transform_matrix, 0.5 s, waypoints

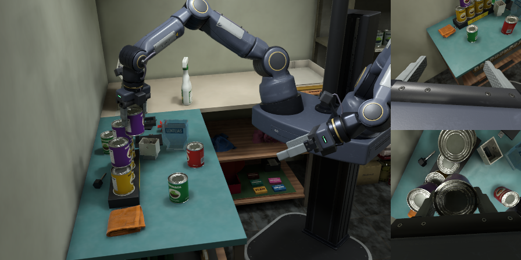R 571 -392 243, 2 -17 -98, -100 -8 0, 67. L 457 151 283, 44 -74 -51, -90 -37 -24, 110. Base. Camera 1189 619 766, -60 -67 -44, -73 68 -4
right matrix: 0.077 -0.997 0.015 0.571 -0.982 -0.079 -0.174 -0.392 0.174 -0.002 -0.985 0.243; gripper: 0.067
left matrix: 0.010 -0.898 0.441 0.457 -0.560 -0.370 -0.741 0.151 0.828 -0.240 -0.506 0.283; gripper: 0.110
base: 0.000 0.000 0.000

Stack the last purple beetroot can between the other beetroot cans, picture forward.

right matrix: 0.078 -0.997 0.013 0.605 -0.982 -0.079 -0.172 -0.415 0.173 0.000 -0.985 0.224; gripper: 0.057
left matrix: 0.009 -0.897 0.441 0.458 -0.560 -0.370 -0.742 0.151 0.829 -0.240 -0.506 0.283
